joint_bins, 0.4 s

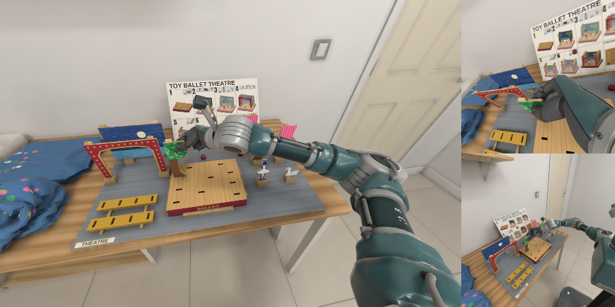R joints 75 49 -68 118 51 -54 113, 575 6 184, 18 82 -55, 96 -27 -10, 2, tips 15 36 124, 25 52 126, 6 54 125, -10 43 56, -22 42 51. Torso joints 548. Base. Head -17 40. Camera 135 -28 500, 74 -22 -64, -29 -96 0

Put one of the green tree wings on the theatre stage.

123 128 127 129 123 131 129 0 128 128 128 128 128 128 128 128 128 128 128 128 128 128 128 128 128 128 128 128 128
